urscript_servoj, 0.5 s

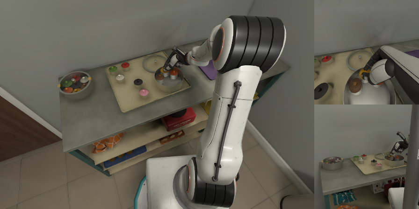R joints 10 27 108 -88 -31 128, 726 42 82, 11 56 -82, 98 -20 -1, 0, tips 22 52 176, 23 82 177, 9 64 90, -15 61 80, -31 59 72. Torso joints 461. Camera 13 151 716, 56 -4 -82, -8 -100 0
servoj([0.1823, 0.4666, 1.8890, -1.5289, -0.5352, 2.2271])
rq_move(255)
set_thumb([0.022, 0.052, 0.176])
set_index([0.023, 0.082, 0.177])
set_middle([0.009, 0.064, 0.090])
set_ring([-0.015, 0.061, 0.080])
set_little([-0.031, 0.059, 0.072])
set_torso([0.461])

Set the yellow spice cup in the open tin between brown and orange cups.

servoj([0.1819, 0.5005, 1.8933, -1.4502, -0.5304, 2.1386])
